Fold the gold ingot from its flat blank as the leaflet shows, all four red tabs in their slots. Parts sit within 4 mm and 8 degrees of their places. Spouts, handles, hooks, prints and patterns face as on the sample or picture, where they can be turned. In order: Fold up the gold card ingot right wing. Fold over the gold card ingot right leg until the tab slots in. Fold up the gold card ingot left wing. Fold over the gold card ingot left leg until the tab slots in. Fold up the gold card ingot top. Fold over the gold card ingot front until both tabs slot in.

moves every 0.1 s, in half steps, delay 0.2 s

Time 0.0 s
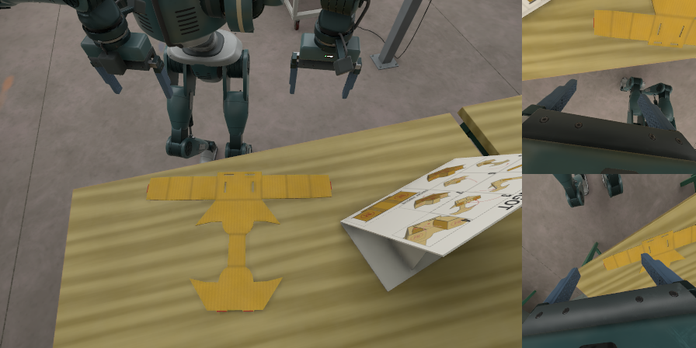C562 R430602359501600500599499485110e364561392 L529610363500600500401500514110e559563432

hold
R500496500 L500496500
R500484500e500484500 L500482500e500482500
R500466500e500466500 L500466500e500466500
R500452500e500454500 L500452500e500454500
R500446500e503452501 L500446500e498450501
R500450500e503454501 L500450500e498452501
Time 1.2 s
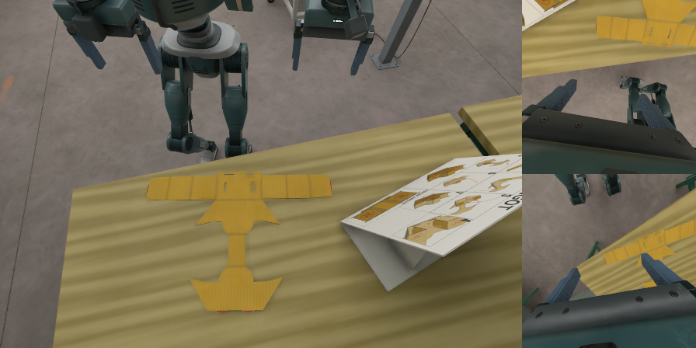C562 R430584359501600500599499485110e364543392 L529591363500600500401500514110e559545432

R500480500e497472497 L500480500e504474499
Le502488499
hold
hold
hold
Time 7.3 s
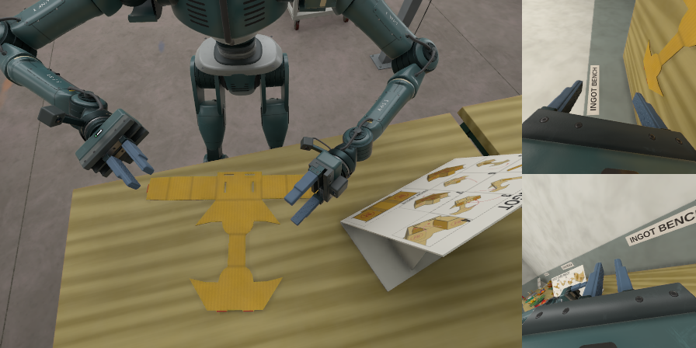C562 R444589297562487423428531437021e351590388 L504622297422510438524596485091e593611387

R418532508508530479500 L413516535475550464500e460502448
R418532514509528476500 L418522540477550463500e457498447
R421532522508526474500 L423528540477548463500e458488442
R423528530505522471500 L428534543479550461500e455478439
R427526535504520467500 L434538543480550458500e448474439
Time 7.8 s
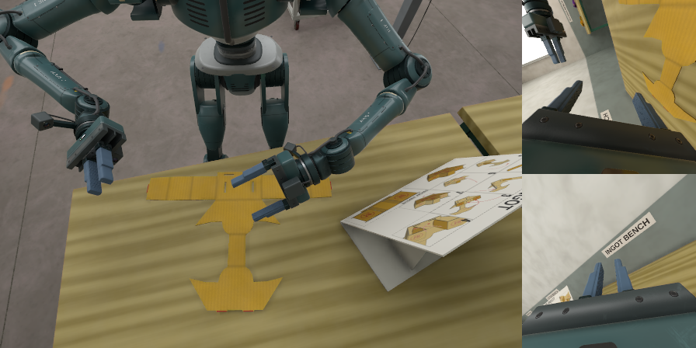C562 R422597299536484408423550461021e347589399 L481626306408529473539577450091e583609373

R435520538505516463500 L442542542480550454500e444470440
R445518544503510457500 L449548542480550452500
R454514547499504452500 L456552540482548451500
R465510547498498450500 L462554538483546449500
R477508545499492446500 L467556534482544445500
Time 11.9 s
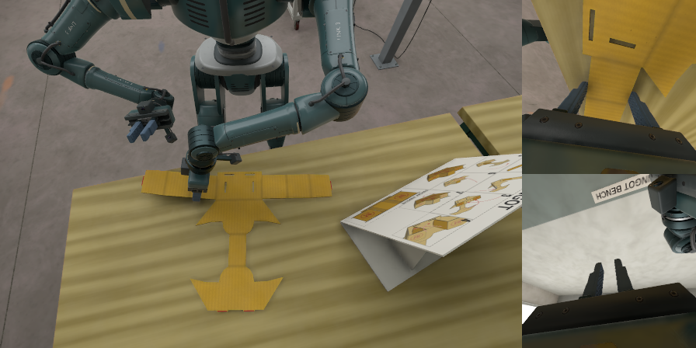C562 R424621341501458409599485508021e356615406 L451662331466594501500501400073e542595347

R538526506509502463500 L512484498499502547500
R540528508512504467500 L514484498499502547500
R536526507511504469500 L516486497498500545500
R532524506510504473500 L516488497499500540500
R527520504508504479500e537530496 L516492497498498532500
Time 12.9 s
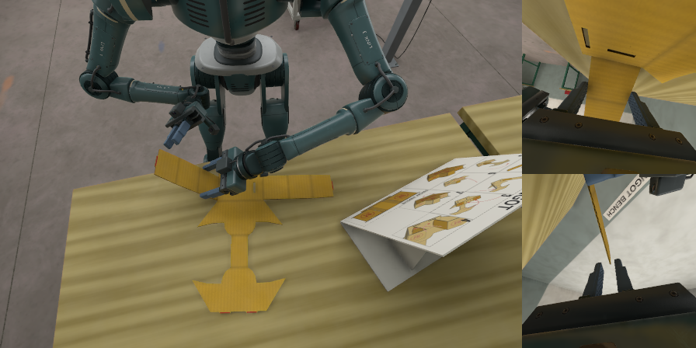C562 R438631344482475405582443500021e374634405 L456655331418557501500501400073e568611362

hold
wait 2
R501500485499500498500
R501500470499500498495
R502500455499500498500
R502500449501500496495
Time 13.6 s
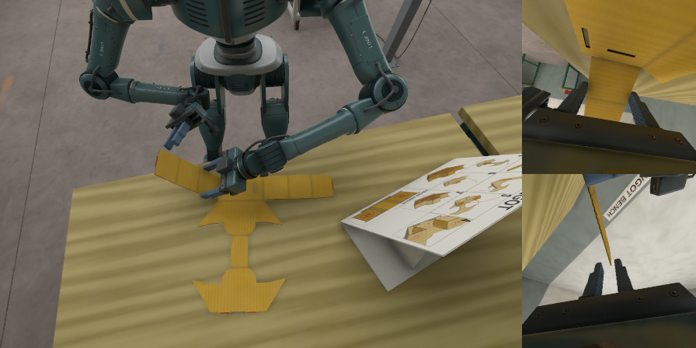C562 R438631341482474405582443500016e375634404 L456655331418557501500501400073e568611362

R502500449
R499500454500500500497
R501500464
R500500475e501496483
R500500487
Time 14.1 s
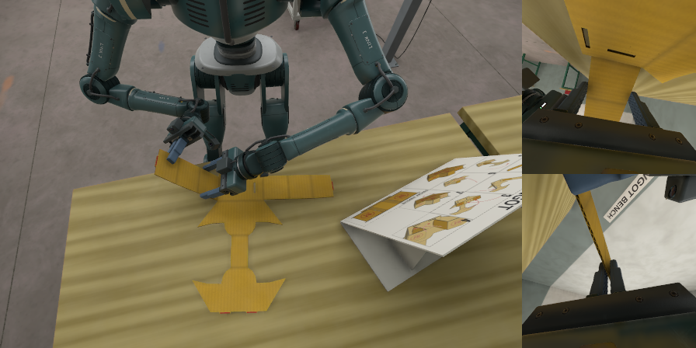C562 R438631329481474405581441500007e377634399 L456655331418557501500501400073e568611362

hold
R499500498
R500500500500500500497
hold
R500500500
hold
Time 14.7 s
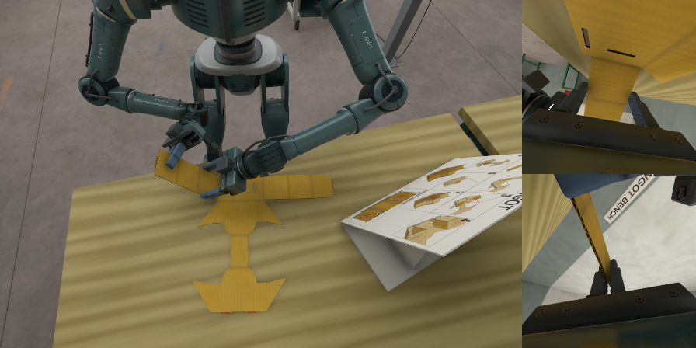C562 R438631327481474405581441500003e377633397 L456655331418557501499501400073e568611362

hold
hold
L500502500498500501518
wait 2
L500500500
L508496499
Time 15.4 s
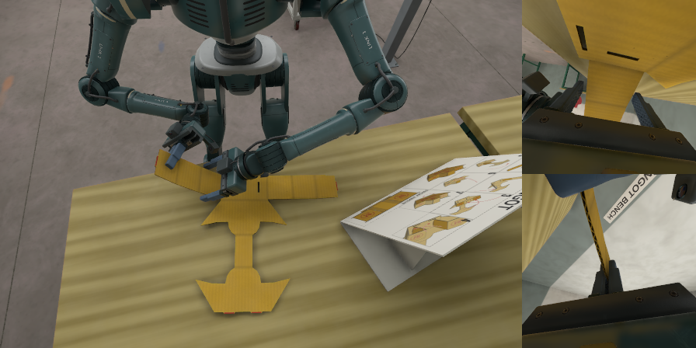C562 R438631327481474405581441500002e377633397 L456656331418557501499501400091e568611362

L522486501
L544480500499500498500
L569478498499500496500
L586488499499500496500
L593502501499498496500
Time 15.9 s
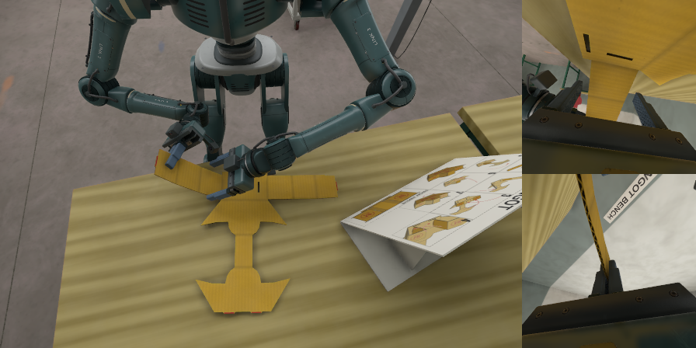C562 R438631327481475405581441500002e377633397 L465652331419558500500500400091e575608365

L589520502501500496460e554486541
L578532500501500496460
L557540500499500496460
L534538499499500496463
L515530499
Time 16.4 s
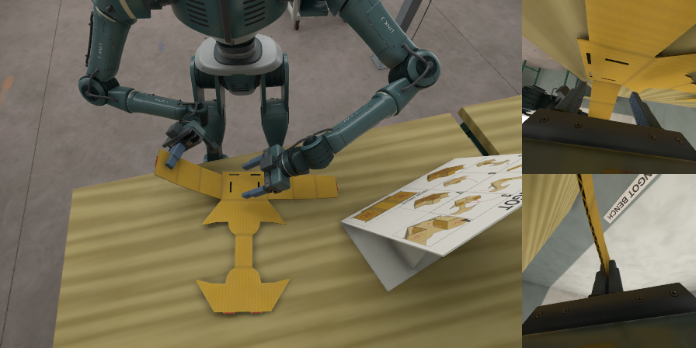C562 R438631327481475405581441500002e377633397 L486657331421561499500499400068e588606375

L504518499
hold
hold
hold
hold
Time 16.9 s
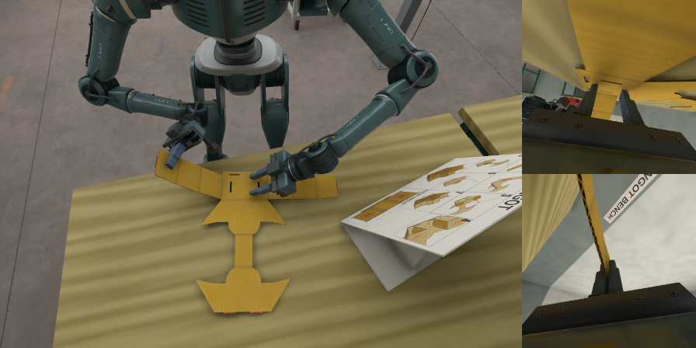C562 R438631327481475405581441500002e377633397 L488661331421562499500499400040e587607376

hold
hold
L500502500
L499508503502500499500
L499512503
L501510502
L502510499
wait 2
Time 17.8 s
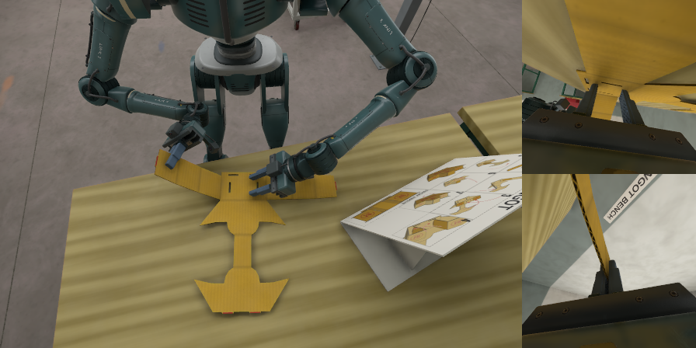C562 R438631327481474405581441500002e377633397 L488663331421562500500500400040e587608376

hold
R508492499501500510500 L501508502
R519486500501498521500
R532480500501498534500
R542478501502500544500
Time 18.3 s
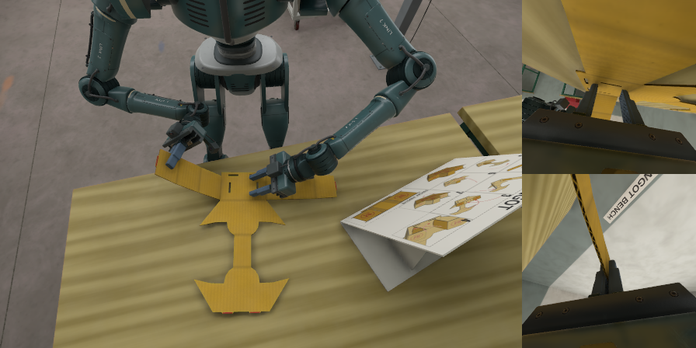C562 R440630327483474405584445500002e377633397 L487663331421561500500500400040e587608376

R551478500502500552500
R557482500502498558500e512498473 L502508499
R554490499502498565500 L502508499
R551496500503498566500
R544502500503498566500 L501508502500500500500
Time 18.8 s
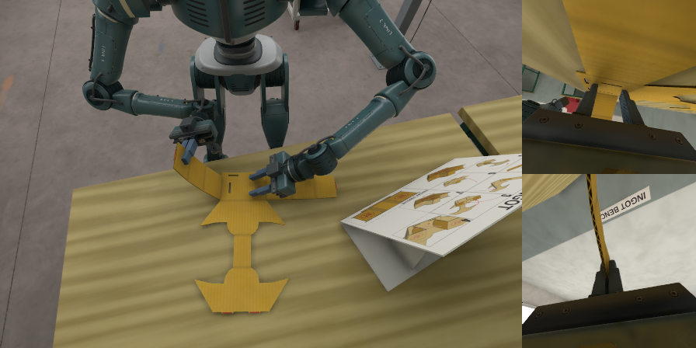C562 R452625327495469405599487499002e381634391 L488663331421561500500500400040e587608376

R542506501501498567500e498490482
R540510499502498569500e498488480
R540512499502498569500e498488482 L502508499
R536516501502498569500e499488484
R534520501502500569500e501490483
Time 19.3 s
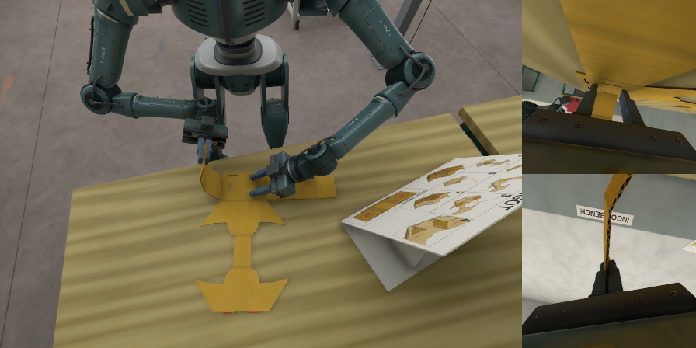C562 R463626327514472405588547499002e382632387 L487663331420561500500500400040e587609376

R532524500502500569500e500490481
R530524501502498569500e502490480
R525526500502498569500e502490480
R523528501502498569500e506490481
R522530501501498567500e508490479
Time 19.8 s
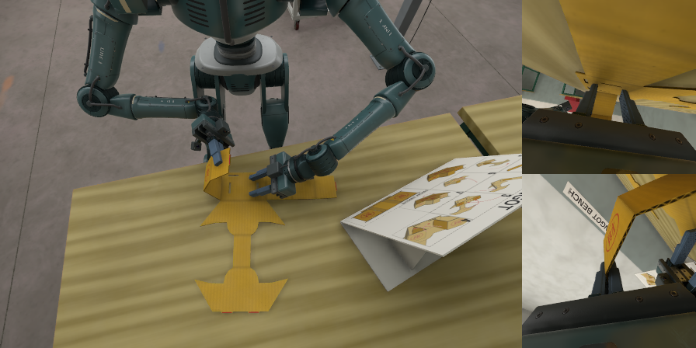C562 R472631327527486405544590500002e383630382 L487663331420561500500500400040e587609376

R519532500502498569500e511490477
R513534502500498570500e511490477
R509534501500498570500e513490477
R506532500502498569500e515490476
R503532501502498569500e517490475 L503510501
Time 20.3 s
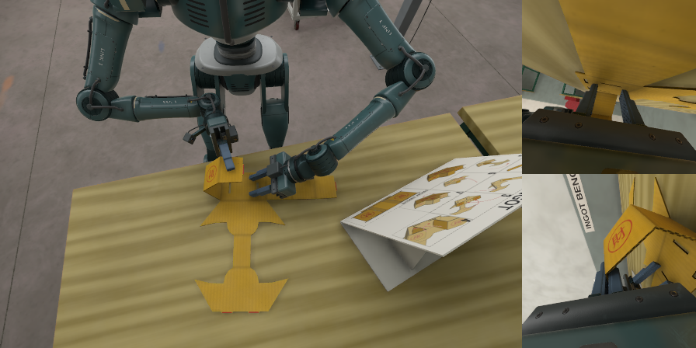C562 R476639327530505405483599500002e386627376 L487663331420561500500500400040e587609376

R499532503502498569500e518490477
R496532501500498571500e522490476 L503508501
R494530502500498571500e523490475
R492528501502498569500e524490477
R490524501502498569500e527490479
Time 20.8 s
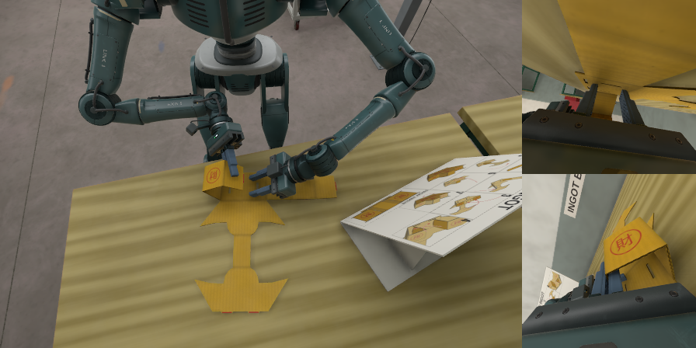C562 R476648327521522405428569500002e392625370 L487663331420561500500500400040e587609376

R488522502501498567500e529492478
R490518501501498559500e527492480
R492514503500498551500
R494510502501498540500
R496508501501498529500 L501510502
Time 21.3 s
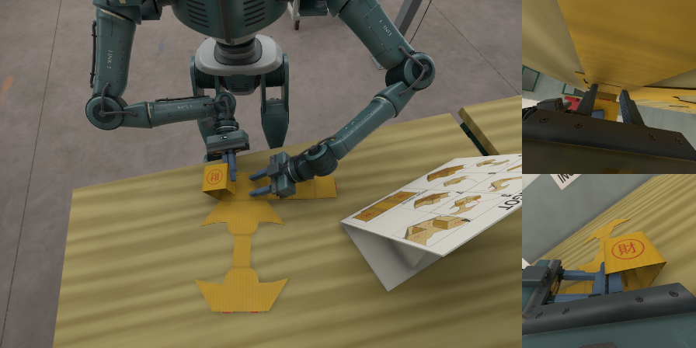C562 R473653327505531405402518501002e399623364 L488663331420561500500500400040e587609377

R498506501501498515500
R501506502
R501504502 L503508501
R501504502
hold
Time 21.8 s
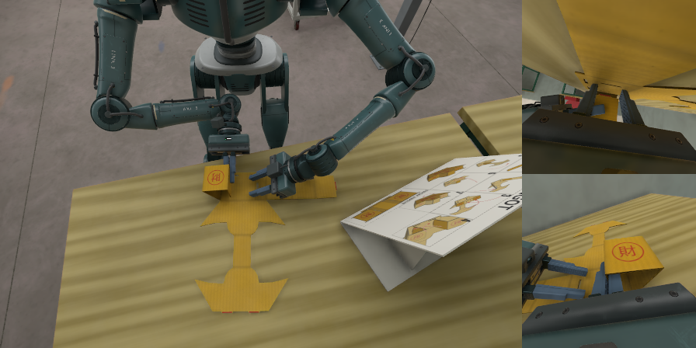C562 R473655327500531405400500500002e401623364 L487663331420560500500500400040e587609377

hold
hold
R498500501
R494502502
R494506502
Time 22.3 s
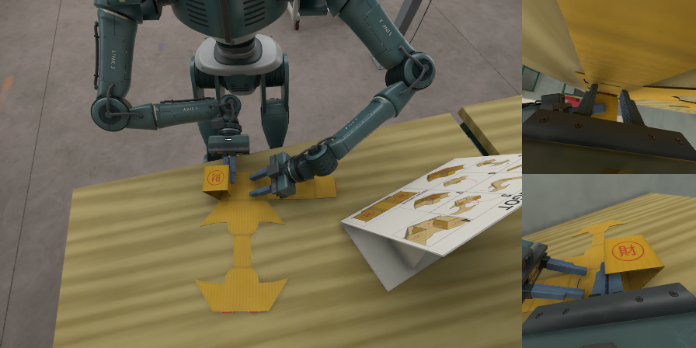C562 R472656327500531405400500500002e401623364 L488663331420561500500500400040e587609377

R496510501
R498512501
R501512502
R501512502
R501512502
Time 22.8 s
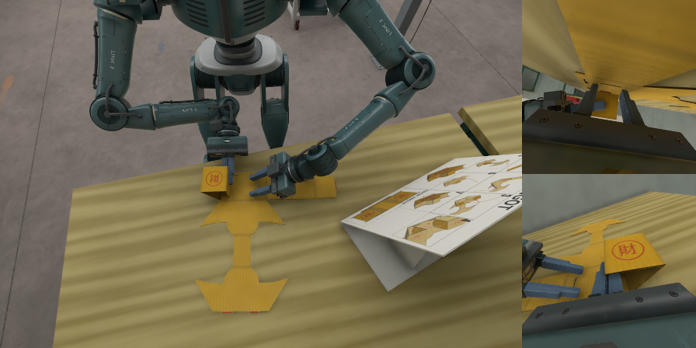C562 R471658327500531405400500500002e400623365 L488663331420561500500500400040e587609377

R501516502
hold
R500500500
hold
hold
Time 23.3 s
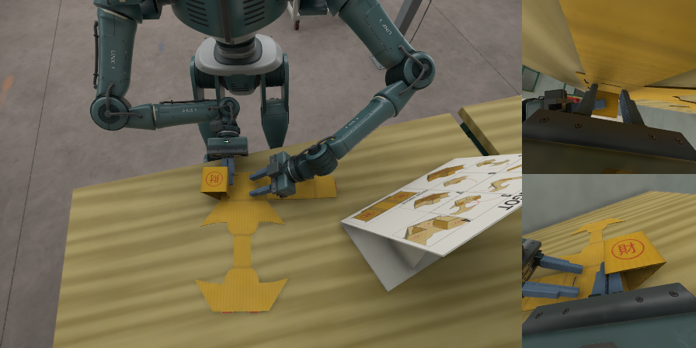C562 R471658327500531405400500500002e400624365 L487663331420561500500500400040e587609377

hold
hold
hold
R501500502500500500518
hold
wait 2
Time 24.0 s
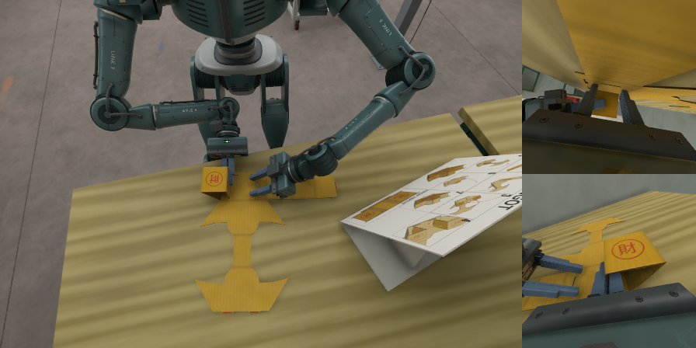C562 R471658328500531405400500500013e400624365 L488663331420561500500500400040e587609377

R499500511 L500506500502496499500
R501500535 L499500496509486503500
R504496556505494496500 L495488491518474511500
R509492566516486486500 L494476487525464519500
R517484564524472477500 L494466483531456523500
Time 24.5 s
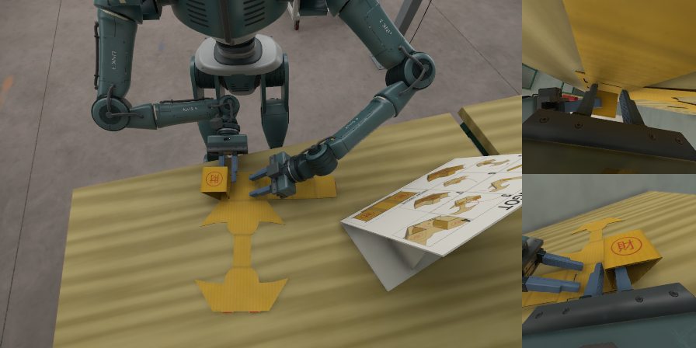C562 R471658333500532405400500500020e400625366 L487663331419559498507505400040e587609377

R525474555523456469500 L496464482533454525500
R528458541518446465540 L503462478532454527500
R534442527511444463540 L507460477533454529500
R540428512504444461540e422418492 L515460476533454531500
R544420498498444463540 L523460475532454532500
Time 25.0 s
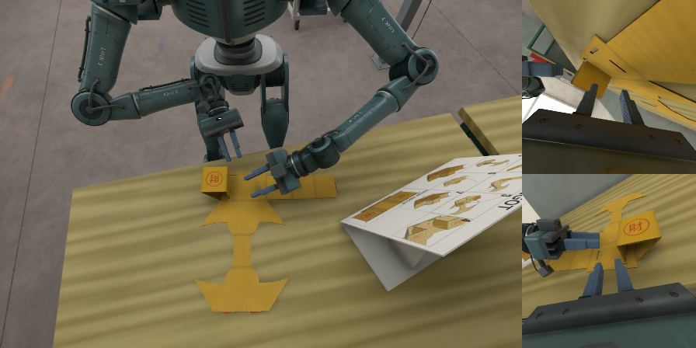C562 R477651347541543419409527468031e382615367 L486654326413544478540538416040e591608382

R546422487491444467540 L534462474529456530481
R554430478487442473537 L542464475527456531500
R555448475486446477500 L545470477524460528500
R547468478492456482500 L540478480518468522500
R540482480496466482500 L535482484513474515500
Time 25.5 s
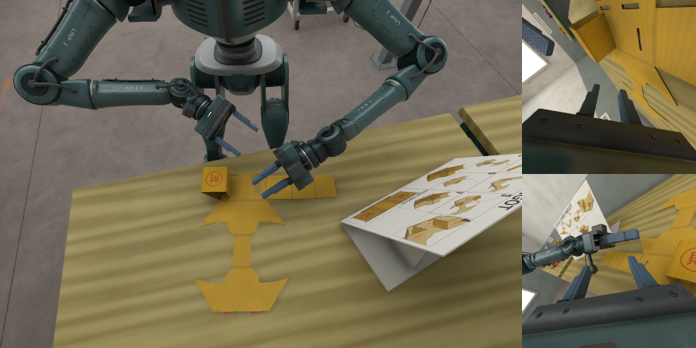C562 R490631344585520451448546428076e371600366 L494644319417530453553570452025e597605389

R539484483496468482500 L534484487511476513500
R539488485497472484500 L538486487511476513500
R530498484500480487500e549620570 L543488490511476513500
R522502484503484489500e557604563 L547488489511474513500
R517504488492480503500e540542514 L558488489513470515500
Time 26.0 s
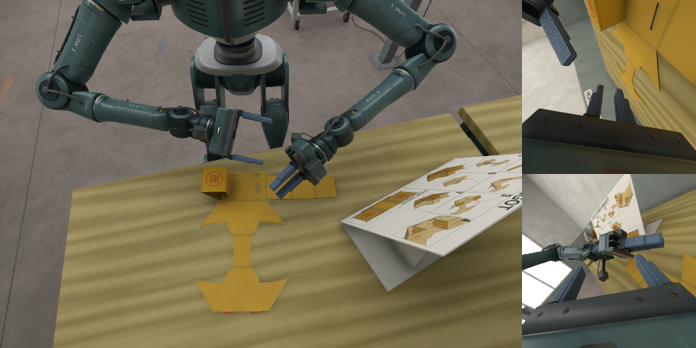C562 R501627340598505479479549415091e378622377 L504639315427525437551582474021e601600394

R517508494472474530500e512458441 L572486489513464515500
R514512498459464549500e504412404 L585486491513460515500
R508518497459456554500e518414408 L591488495511458513500
R508518499464448552500e540426417 L595488500510458511500
R508520497466446551500 L596490504508460510500
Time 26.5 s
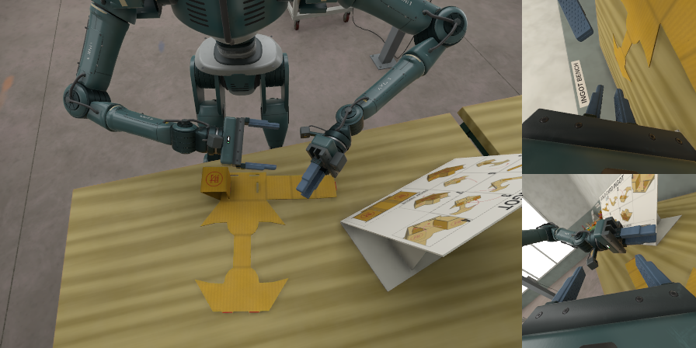C562 R505629338597525501494529404091e385615365 L523636312446526420544590500021e606594402

R507520496467446553500 L597488508505460509500
R508524491468450555500 L595486513503460509500
R507526489469456559500 L592482518500460513500
R506528485468462563500 L591478520495462516500
R504528482466474564500 L585472522488464521500
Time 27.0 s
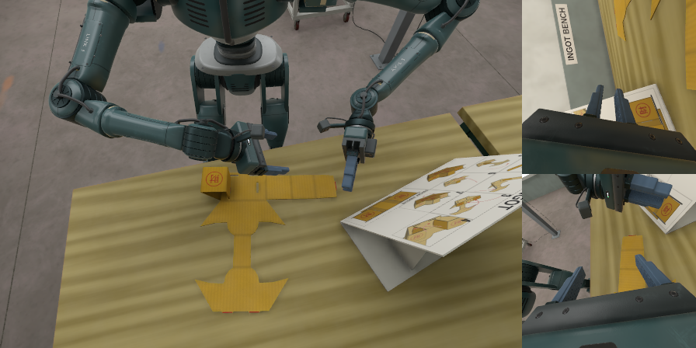C562 R508635336566570527533505406091e405596347 L548632314477528407531593520021e611584412

R507532477461492561500 L576466525483466527500
R511542475469514552500 L560460529478472535500
R515554476482540542500 L541458529472480543500
R515562480492554532500 L521462527470488548500
R510562486494554525500 L508468523471496547500
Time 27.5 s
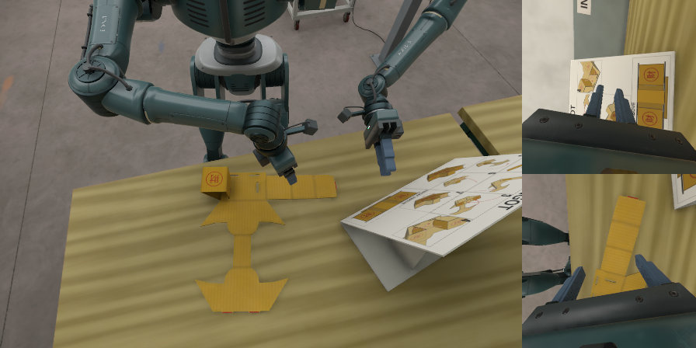C562 R510644330517598508538501407091e430582344 L567624321501512401501599512021e612575419

R504556492496542518500 L498476520475502540500
R501550497497526511500 L492484515481504532500
R499536498497514505500 L492492509490504520500
L497496505497502509500
hold
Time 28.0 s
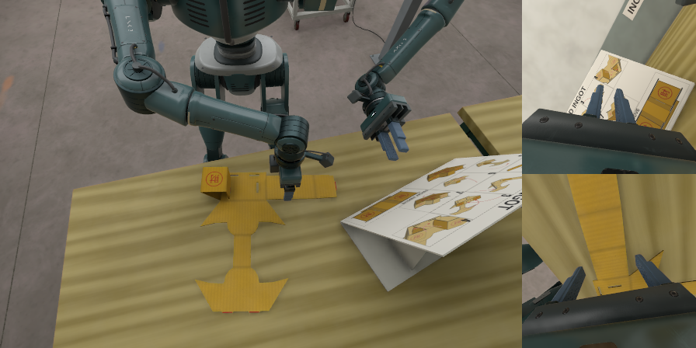C562 R512659328500600500501500400091e442586347 L568617326503492400466594492021e612575419

L500500500
R502500499
hold
hold
hold
R500508500 L497498503496502508500
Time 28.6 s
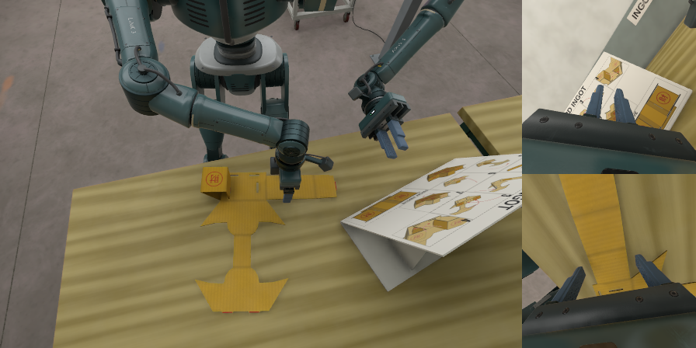C562 R512660328500600500500500400091e442587347 L568617326502492400464593491021e612575419

R500516500 L492496507490506516500
R500520500 L485494513488508527500
R500518500502500499500 L480490517484512535500
R500516500 L475490519483514539500
R500514500 L472492518485516539500
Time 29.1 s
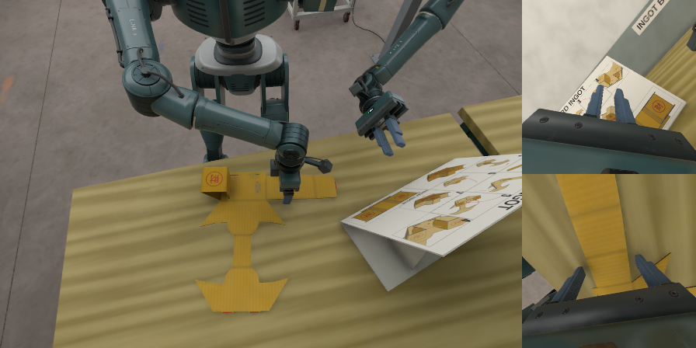C562 R512663328500600500500500400091e442589347 L566615329499484401447583486021e612577419

R500512500 L471496520486518540500
R500508500499500498479 L471496520486518540500
L471498520488518540500
R501504502 L468500519490518539500
L468502519490518539500
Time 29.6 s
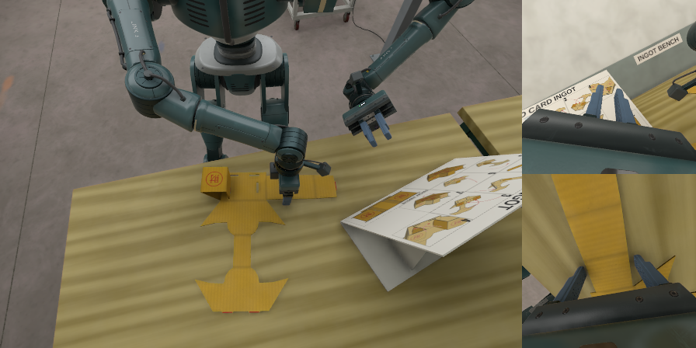C562 R512666327501600500500500400077e442590348 L558614334493470405418556488021e611583417

L468504519490518539500
L468506519492518540500e492532484
R501504504502500499495 L466508520494516540500
R501500504502500493500 L466508518494516540500
R499496504501500483500 L466512518494516540500
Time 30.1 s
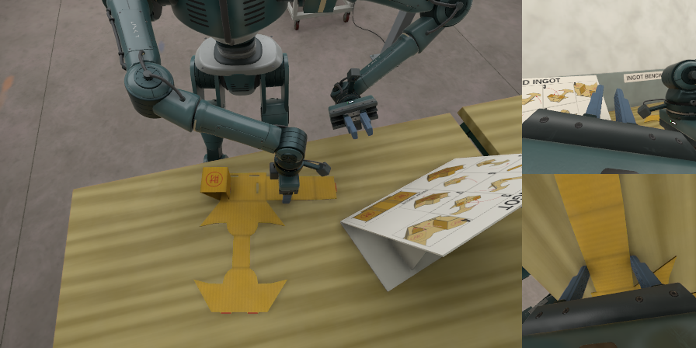C562 R512666327501600500500500400074e442590348 L549615339492460409402522499021e609592413

R498490501501502470500 L466512518496514539500
R498484501502502461500 L463514516498512539500
R496482499502500455500 L463518514498510539500
R494482500501500453500 L463522514500508538500
R492482501501500453500 L459524511504504537500
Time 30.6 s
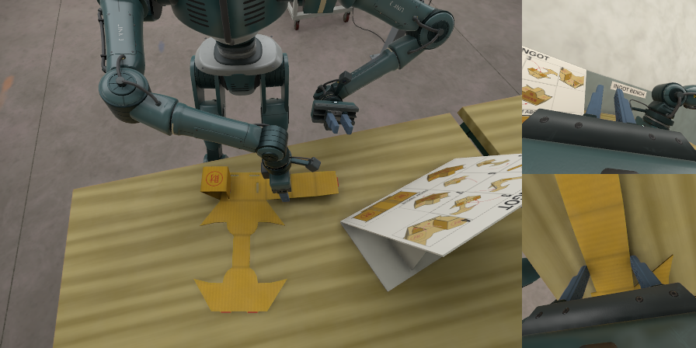C562 R512662328527596500500500400074e426592345 L540618343497455411402485510021e604605410

R490482501501502453500 L457528510508502535500
R489482499502502455500 L454532507511500534500
R487484500502500455500 L456534506514498531500
R487486500502500455500 L457532504514496525500
R485486501501500458500 L461530502515494518500e455546492
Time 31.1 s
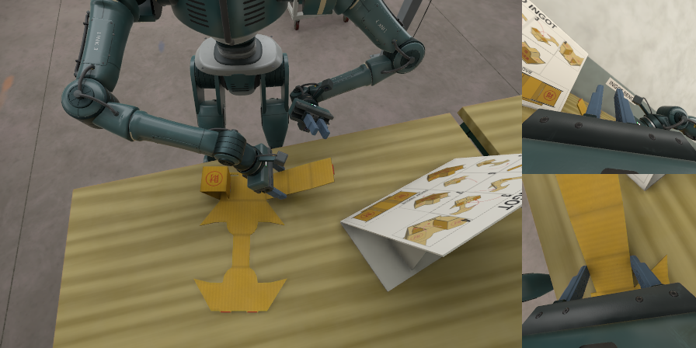C562 R509657328563577500500500400073e404600349 L529625346510463408412454509021e593621408

R487490500501502466500 L467526502513496515500
R491494499501502477500 L477518501510498511500
R496498499500500487500 L488510502
R497500499501500496500
L500500500500500500500
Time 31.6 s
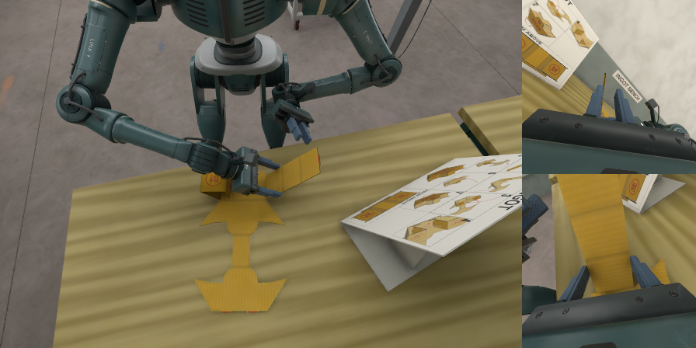C562 R506655328582558500500500400073e394609357 L521631347517474405418443501021e585630407

hold
hold
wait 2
L501502485501500502500
L503502470502500506495
L504502454501500508500
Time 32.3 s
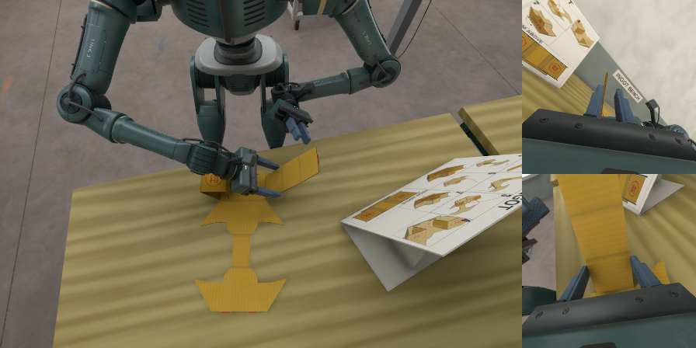C562 R506655328582558500500500400073e394609357 L521631346517474405418442501021e585630407

L503502446501500508495
L501502445502500506495
L501502451501500502496e496496474
L502500461
L501500472
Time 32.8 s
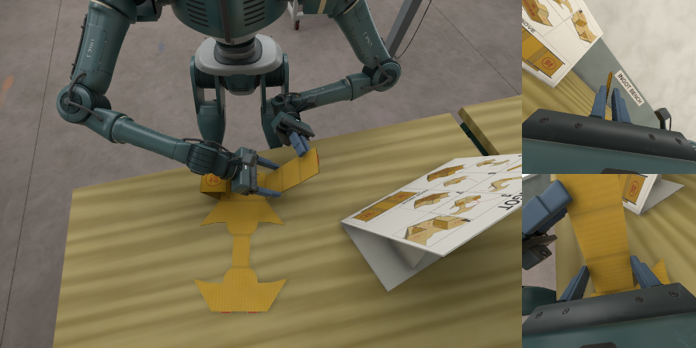C562 R506655328582558500500500400073e394609357 L522632333518476405422438501009e583629401

L499500485
hold
hold
L500500500502500499497
hold
L500500500500500500500
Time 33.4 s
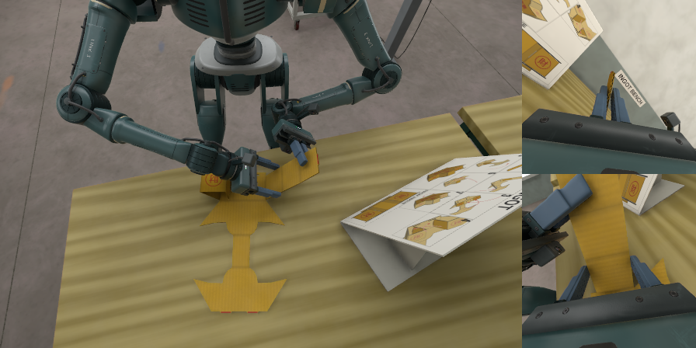C562 R506655328582558500500500400073e394609357 L522632329518476405421438501009e583629399

L500500500500500500497
hold
hold
L500500500500500500505
hold
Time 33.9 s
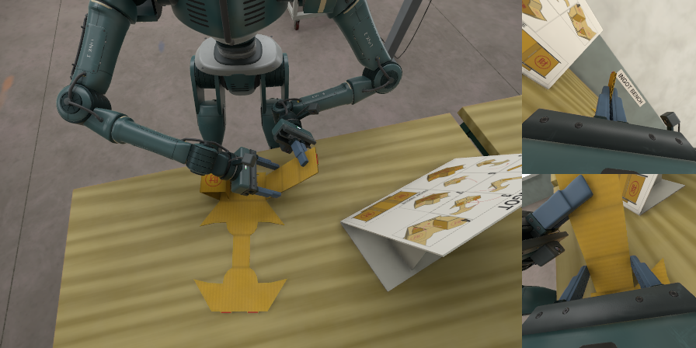C562 R506655328582558500500500400073e394609357 L522632329518476405421438501002e583629399

hold
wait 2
R502502499500502500518
hold
hold
R500498500
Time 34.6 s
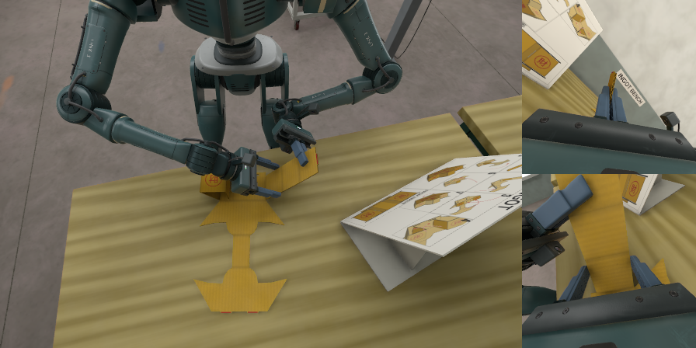C562 R506655328582558500499500400082e394609357 L522632329518476405421438501002e583629399

R490492501
R475482502
R450470502
R427460501501500502500
R407458499
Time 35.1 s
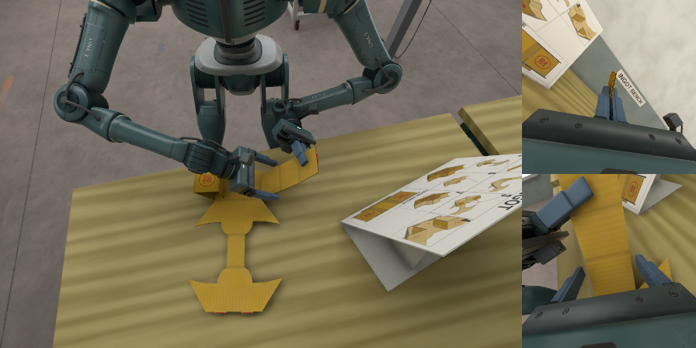C562 R503652328582558499499500400091e388607358 L522632329518476405421438501002e583629399

R399460500501500504500
R399468502501500504460e427464539
R408478501499500504460
R427498501499500503460
R452516501501498502462
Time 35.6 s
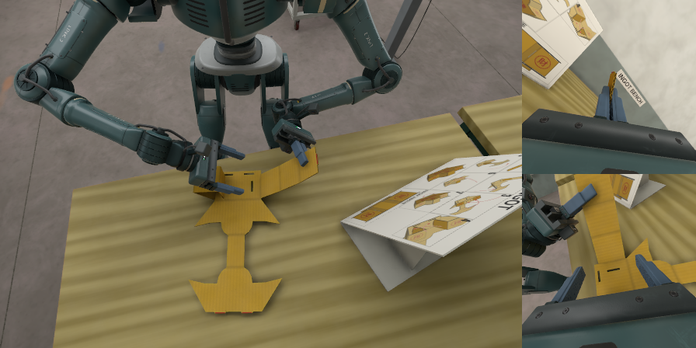C562 R478643328580560499498500400083e369599368 L522632329518476405421438501002e583629399

R475522500
R491516499
R498508501
hold
hold
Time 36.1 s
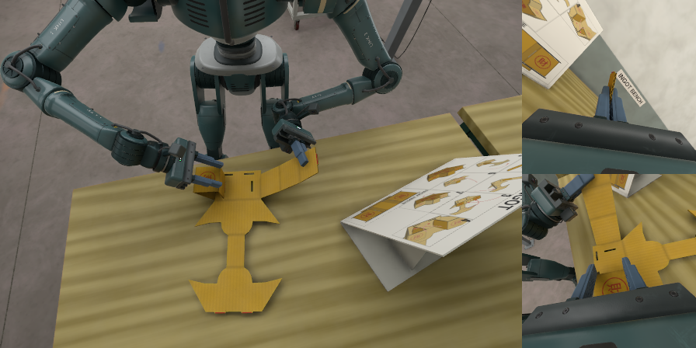C562 R468645328579561499499500400040e365599371 L522632329518476405421438501002e583629399

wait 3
R497502499
R493508498
R491510497499500503500
R495508497
R497508499
